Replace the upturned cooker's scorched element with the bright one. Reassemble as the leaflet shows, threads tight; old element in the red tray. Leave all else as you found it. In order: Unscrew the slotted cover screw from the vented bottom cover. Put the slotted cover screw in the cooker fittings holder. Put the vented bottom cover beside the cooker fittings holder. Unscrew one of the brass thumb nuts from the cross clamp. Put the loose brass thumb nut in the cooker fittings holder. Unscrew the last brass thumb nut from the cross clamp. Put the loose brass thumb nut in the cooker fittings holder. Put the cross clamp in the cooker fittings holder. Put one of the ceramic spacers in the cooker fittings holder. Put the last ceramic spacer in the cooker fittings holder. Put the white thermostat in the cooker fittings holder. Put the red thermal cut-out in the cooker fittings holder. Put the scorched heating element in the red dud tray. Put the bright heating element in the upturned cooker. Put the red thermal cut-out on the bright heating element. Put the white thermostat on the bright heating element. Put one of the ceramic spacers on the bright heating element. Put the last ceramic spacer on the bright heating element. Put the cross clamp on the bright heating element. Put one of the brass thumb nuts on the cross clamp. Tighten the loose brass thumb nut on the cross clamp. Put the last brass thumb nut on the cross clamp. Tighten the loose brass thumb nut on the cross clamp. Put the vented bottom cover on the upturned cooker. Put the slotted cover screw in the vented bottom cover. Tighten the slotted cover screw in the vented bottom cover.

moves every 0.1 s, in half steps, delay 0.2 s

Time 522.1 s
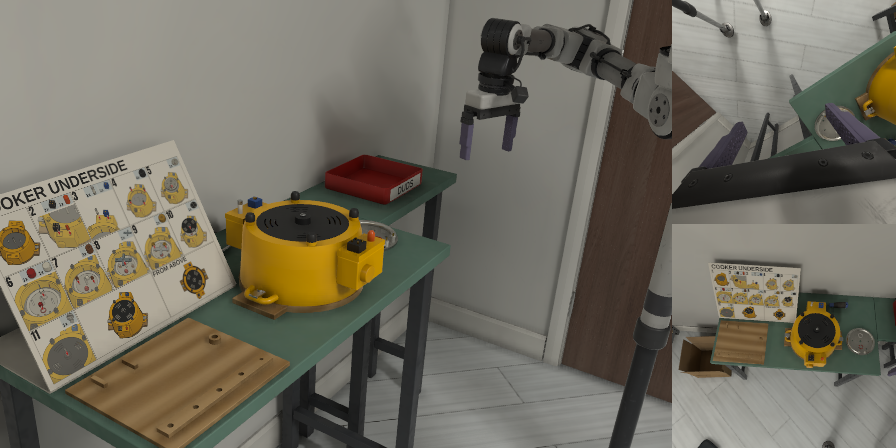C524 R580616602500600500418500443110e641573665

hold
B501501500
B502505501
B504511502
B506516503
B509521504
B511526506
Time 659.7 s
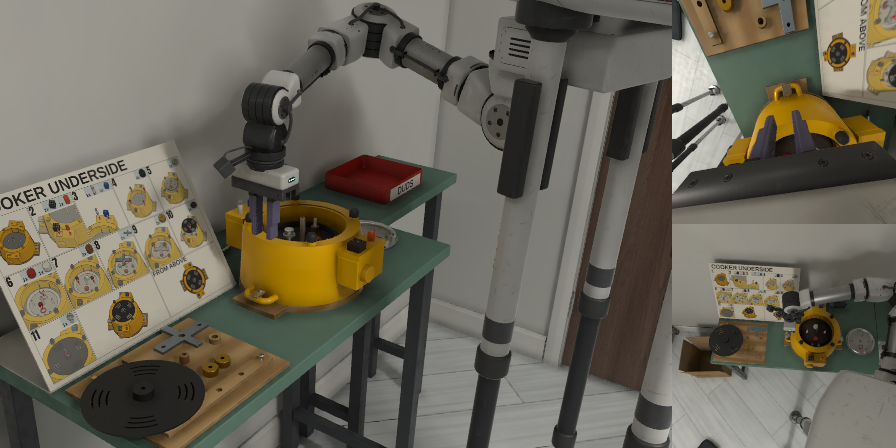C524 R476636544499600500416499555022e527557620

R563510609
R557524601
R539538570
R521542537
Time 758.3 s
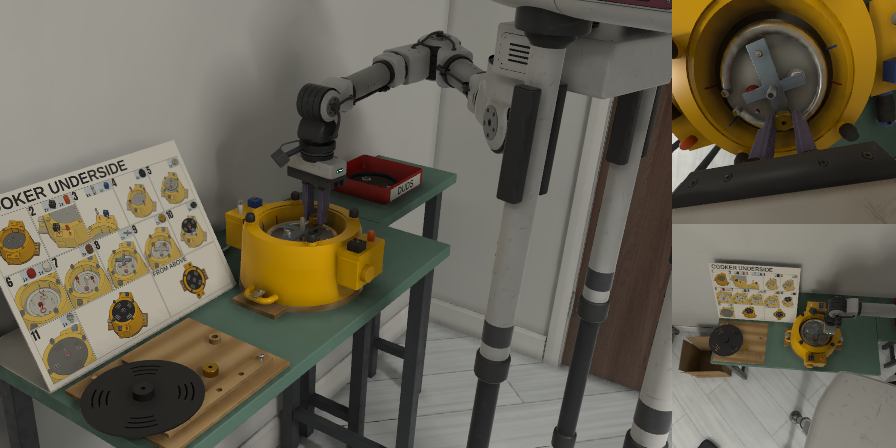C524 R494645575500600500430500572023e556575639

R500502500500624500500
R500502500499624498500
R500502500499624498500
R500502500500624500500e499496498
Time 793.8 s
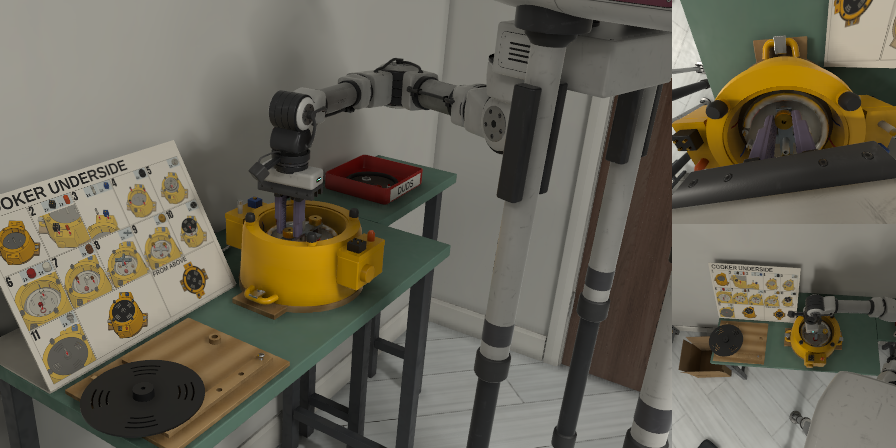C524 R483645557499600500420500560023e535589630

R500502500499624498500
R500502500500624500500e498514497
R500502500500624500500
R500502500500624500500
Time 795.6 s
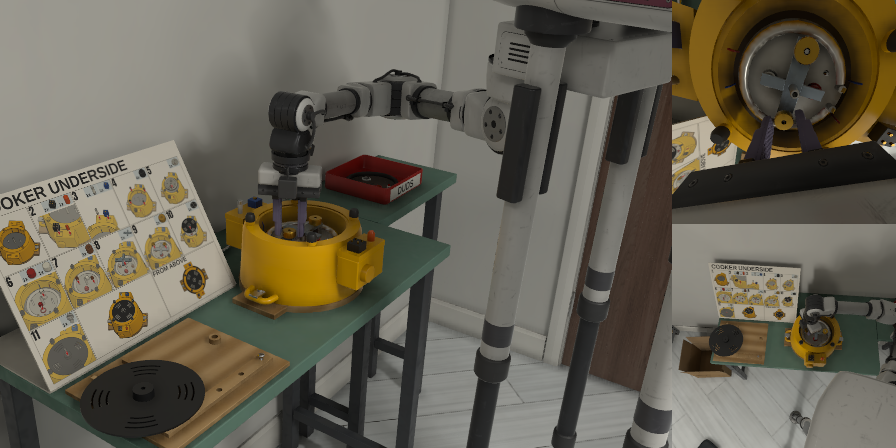C524 R483645557500600500600500493031e535595630

R500500500500378500500
R500500500500376500500
R501500502500376500500e500494500
R500500500500376500500
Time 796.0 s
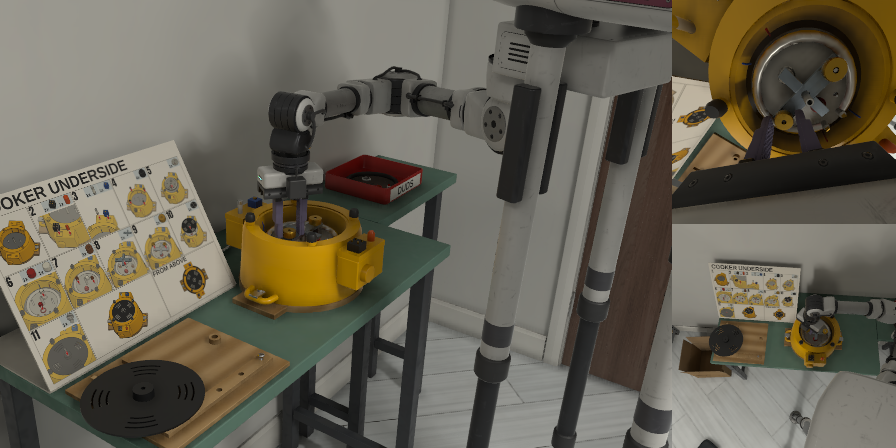C524 R483645557500600500583500556031e535592630

R500498500500378500500
R500498500500378500500
R500500500499376498500
R500502500499376498500
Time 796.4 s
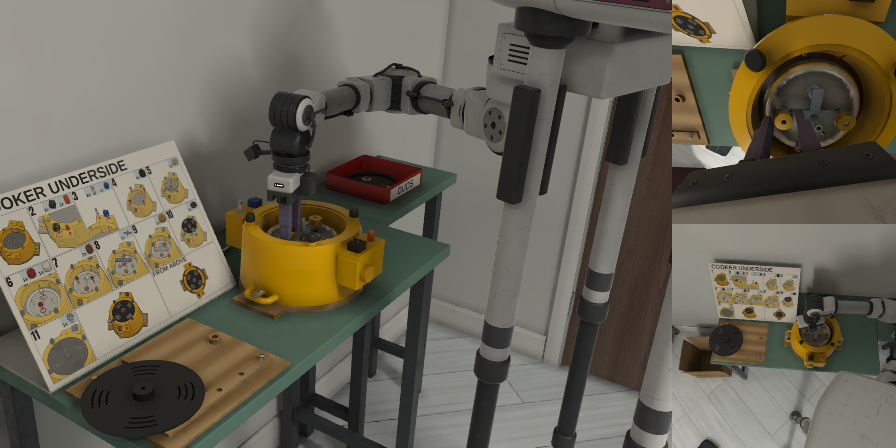C524 R483645557500600500508500600031e535590630

R500502500500376500500e500498500
R500500500498376501500
R500500500498376501500
R500500500500378500500
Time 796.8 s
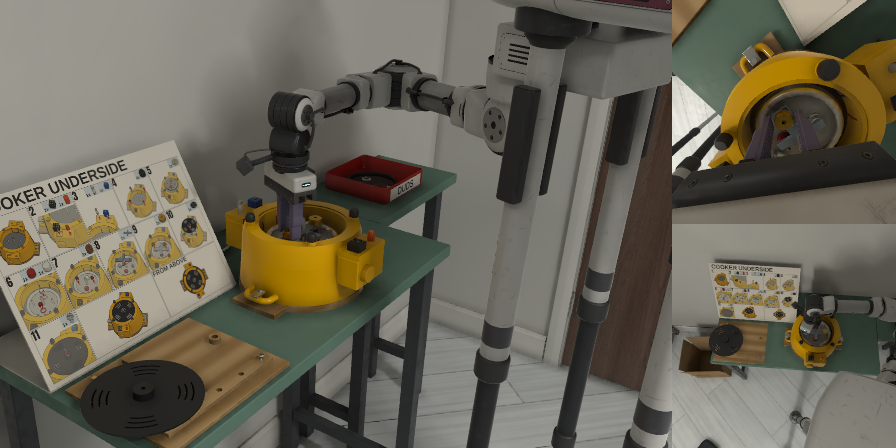C524 R483645557500600500427500568031e535590630

R500500500500378500500
R500500500500376500500
R500500500500376500500
R500500500500376500500e500502500
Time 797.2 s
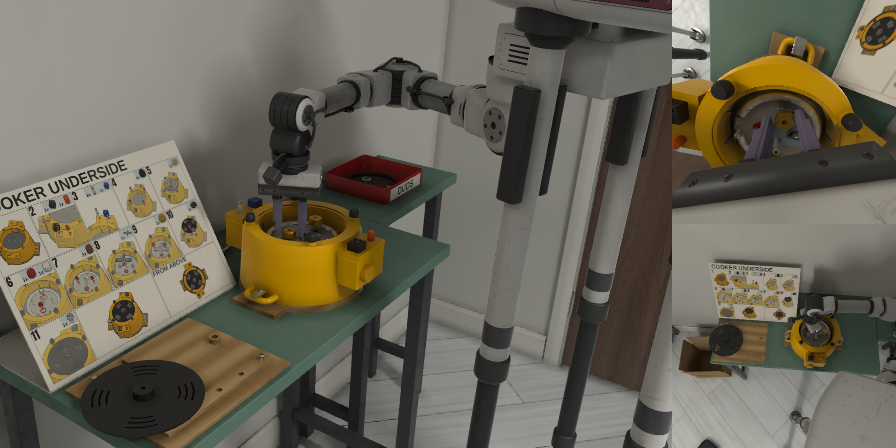C524 R483645557500600500401500486031e535588630

R500500500500378500500
R498500501500378500500
R500500500500376500500
R500500500500376500500
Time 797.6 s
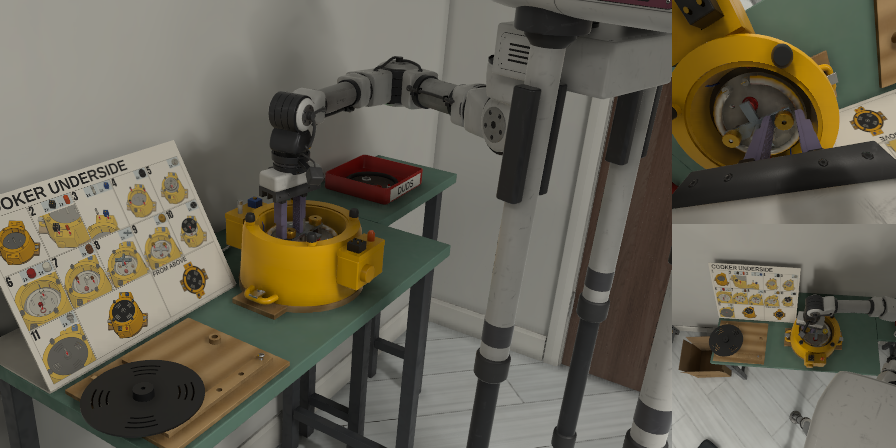C524 R483645557500600500439500421031e535588630

R500500500500376500500
R500500500500384500469
R500500500500426500500
hold
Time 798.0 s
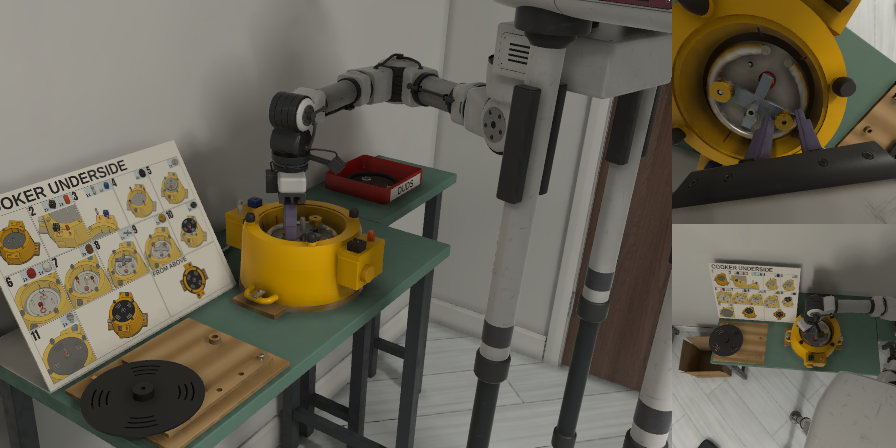C524 R482645557500600500534500406031e535586630

hold
hold
hold
hold
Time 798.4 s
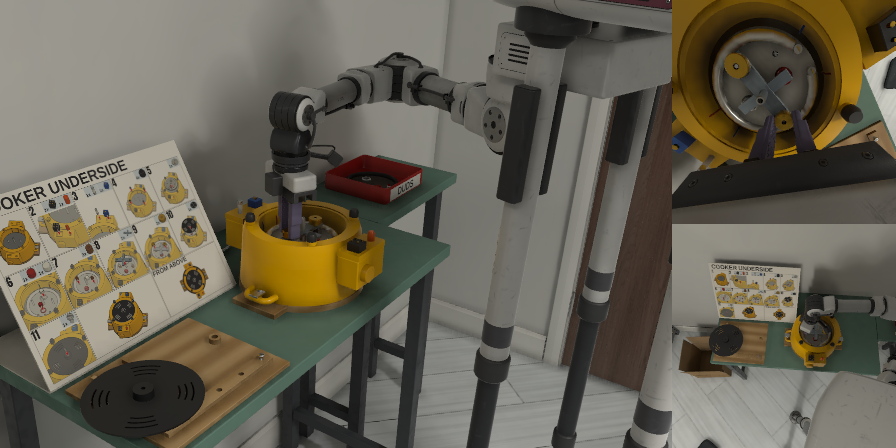C524 R483645557500600500554500416023e535586630

hold
R500500500500548500500e500508500
R500500500500598500500
R500500500500622500500
R500500500500624500500e500504500
R500500500500624500500
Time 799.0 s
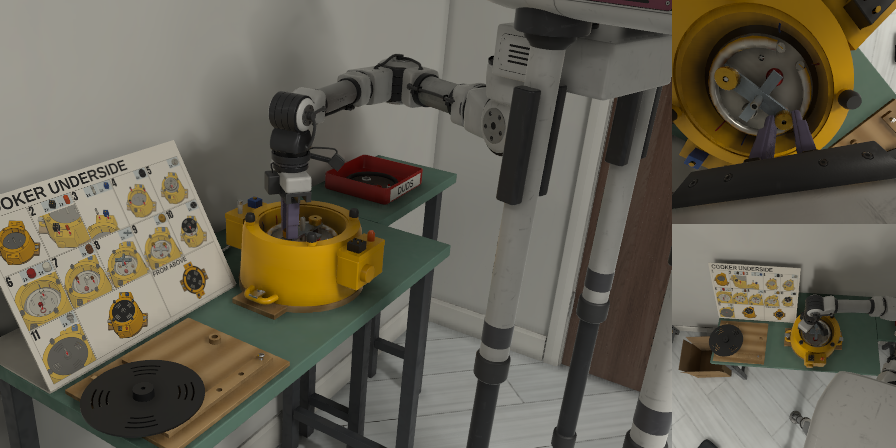C524 R482645557500600500512500401023e535586630

R500500500500622500500e500510500
R500500500500622500500
R500500500500624500500
R500500500500624500500e500508500
